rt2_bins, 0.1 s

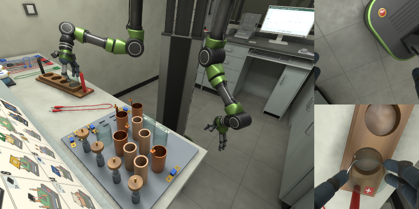R 302 -509 938, -2 0 -100, -97 -26 1, 48, tips 0 -33 145, 12 32 147, -12 33 147. L 166 315 674, -11 -10 -99, -69 -71 15, 126, tips 0 75 145, 12 -74 147, -12 -74 147. Base. Camera 915 205 1337, -79 -26 -56, -35 93 6

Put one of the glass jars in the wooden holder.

0 128 128 128 128 128 128 148 128 127 128 128 129 128 128 129 128 128 128 128 128 128 128 0 128 128 128 128 128 128 128 128 128 128 128 128
